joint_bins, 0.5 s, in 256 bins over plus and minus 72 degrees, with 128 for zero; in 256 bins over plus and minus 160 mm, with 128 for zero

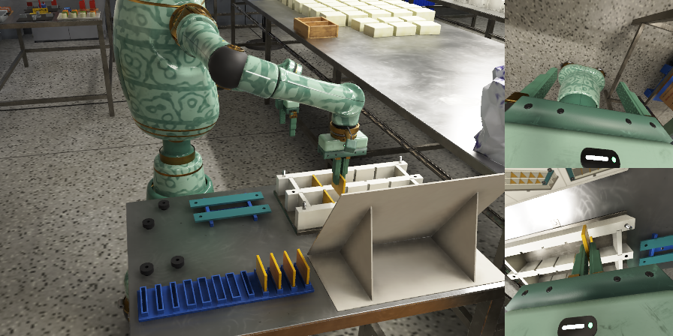R joints 61 88 -74 90 -115 85 67, 361 -577 943, 0 0 -100, -100 0 0, 5. L joints 28 -6 -38 87 63 -139 93, 412 13 836, 0 0 -100, 0 -100 0, 110. Torso joints 378. Base. Camera -110 -1563 1545, 21 86 -47, 97 -24 1

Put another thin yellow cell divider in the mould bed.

130 107 131 116 117 134 134 0 128 128 128 128 128 128 128 255 128 128 128 128
